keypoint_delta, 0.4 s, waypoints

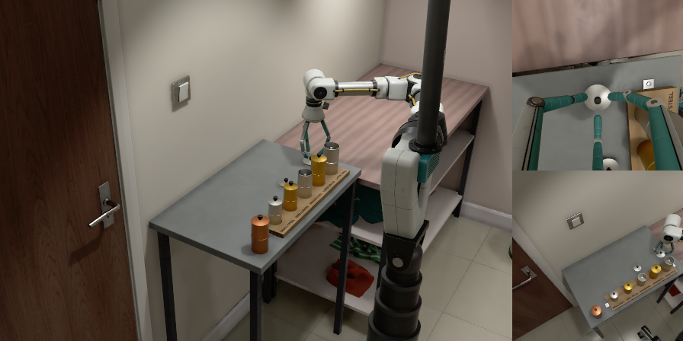R 216 1178 2140, 0 100 0, 33 0 -94, 43, tips 0 -28 199, 24 14 199, -24 14 199. Base. Camera 1223, 0 51 86, 100 0 0

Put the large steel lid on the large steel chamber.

R500520500510499471491500527t500516500i485491500m514491500 B500500500
